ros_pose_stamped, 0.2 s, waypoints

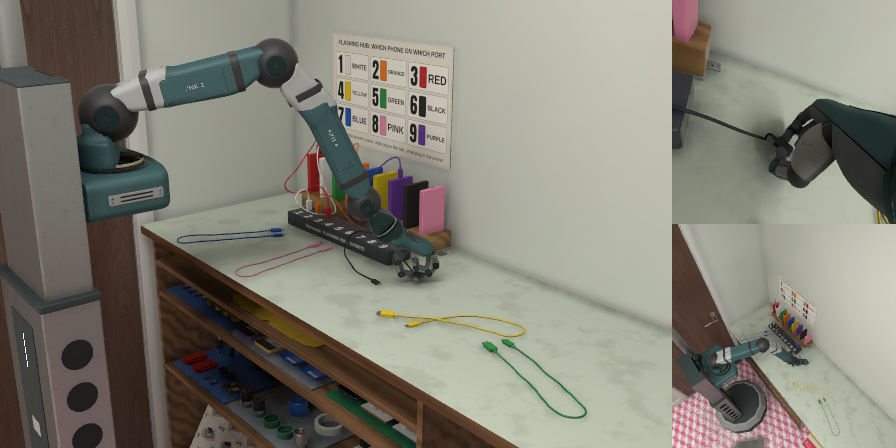R 647 -265 8, 13 11 -99, 78 -62 3, 5, tips 18 32 106, 18 60 108, 6 44 65. Base. Camera -550 -1573 732, 56 76 -32, 80 -60 -1
pose: {position: {x: 0.6466, y: -0.2652, z: 0.0078}, orientation: {x: -0.896, y: -0.435, z: -0.083, w: 0.021}}
gripper: {position: 0.0046}
thumb: {thumb_x: 0.0178, thumb_y: 0.0323, thumb_z: 0.1063}
index: {index_x: 0.0181, index_y: 0.0596, index_z: 0.1081}
middle: {middle_x: 0.0062, middle_y: 0.0441, middle_z: 0.0646}
base: {forward: 0.0000, left: 0.0000, turn_left: 0.000}

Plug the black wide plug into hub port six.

pose: {position: {x: 0.6521, y: -0.2558, z: 0.0324}, orientation: {x: -0.888, y: -0.454, z: -0.076, w: 0.017}}
gripper: {position: 0.0000}
thumb: {thumb_x: 0.0183, thumb_y: 0.0403, thumb_z: 0.1023}
index: {index_x: 0.0201, index_y: 0.0498, index_z: 0.1021}
middle: {middle_x: 0.0062, middle_y: 0.0446, middle_z: 0.0640}
